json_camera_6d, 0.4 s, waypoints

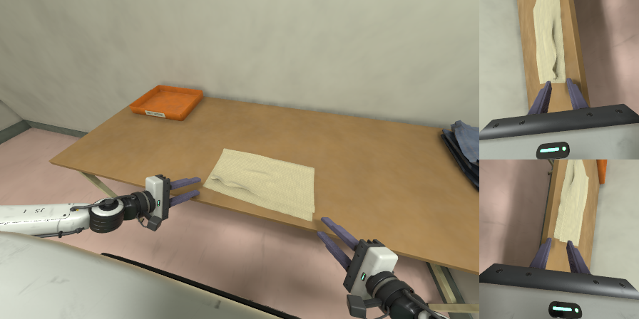R 257 209 483, -17 -26 95, 14 -96 -24, 40. L -159 98 580, 56 -12 82, -15 96 24, 40. Base. Head 15 48. Camera 1344, 0 -67 -74
{"right": {"position": [0.257, 0.209, 0.483], "rotation": [-0.976, -0.096, -0.197, 0.142, -0.961, -0.238], "gripper": 0.040}, "left": {"position": [-0.159, 0.098, 0.580], "rotation": [0.815, 0.253, -0.521, -0.148, 0.961, 0.236], "gripper": 0.040}, "base": [0.000, 0.000, 0.000], "head": [0.262, 0.836]}

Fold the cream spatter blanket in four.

{"right": {"position": [0.252, 0.192, 0.483], "rotation": [-0.980, -0.101, -0.170, 0.130, -0.976, -0.173], "gripper": 0.026}, "left": {"position": [-0.149, 0.083, 0.576], "rotation": [0.831, 0.252, -0.495, -0.180, 0.965, 0.188], "gripper": 0.026}, "base": [0.000, 0.000, 0.000], "head": [0.260, 0.836]}
